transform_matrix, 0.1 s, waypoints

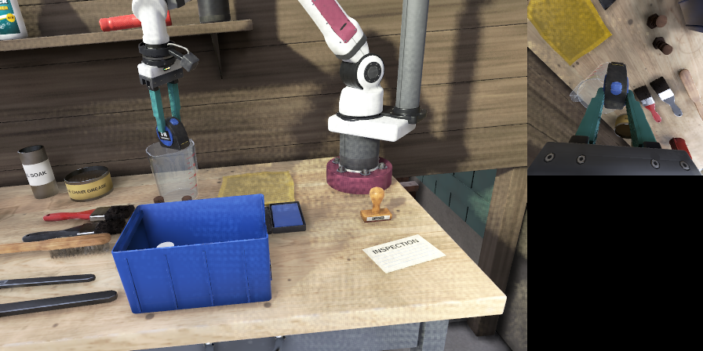R 386 -257 227, -10 -21 -97, 99 8 -11, 32. Camera 811 430 426, -66 -64 -40, -67 74 -8
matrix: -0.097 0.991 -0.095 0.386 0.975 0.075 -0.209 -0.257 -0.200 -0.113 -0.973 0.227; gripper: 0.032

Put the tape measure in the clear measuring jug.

matrix: -0.015 0.992 -0.126 0.373 0.975 -0.013 -0.221 -0.286 -0.221 -0.126 -0.967 0.226; gripper: 0.000
